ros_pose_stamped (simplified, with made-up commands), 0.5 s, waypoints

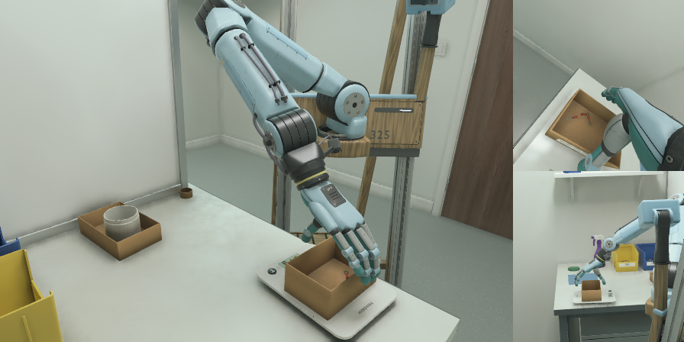R 743 -164 83, 0 0 -100, 73 68 0, 96, tips 14 -24 116, 21 118 117, 4 119 118, -13 119 114, -28 115 94. Camera 1293 -316 467, -93 1 -37, 0 100 1
pose: {position: {x: 0.7428, y: -0.1643, z: 0.0834}, orientation: {x: -0.398, y: -0.917, z: -0.001, w: 0.001}}
gripper: {position: 0.0960}
thumb: {thumb_x: 0.0143, thumb_y: -0.0242, thumb_z: 0.1163}
index: {index_x: 0.0214, index_y: 0.1178, index_z: 0.1166}
middle: {middle_x: 0.0039, middle_y: 0.1185, middle_z: 0.1178}
ring: {ring_x: -0.0125, ring_y: 0.1189, ring_z: 0.1142}
little: {little_x: -0.0277, little_y: 0.1153, little_z: 0.0937}

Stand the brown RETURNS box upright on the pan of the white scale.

pose: {position: {x: 0.7417, y: -0.1641, z: 0.1732}, orientation: {x: -0.397, y: -0.918, z: 0.000, w: 0.001}}
thumb: {thumb_x: 0.0152, thumb_y: -0.0281, thumb_z: 0.1139}
index: {index_x: 0.0214, index_y: 0.1214, index_z: 0.1139}
middle: {middle_x: 0.0039, middle_y: 0.1223, middle_z: 0.1154}
ring: {ring_x: -0.0125, ring_y: 0.1229, ring_z: 0.1115}
little: {little_x: -0.0283, little_y: 0.1191, little_z: 0.0909}
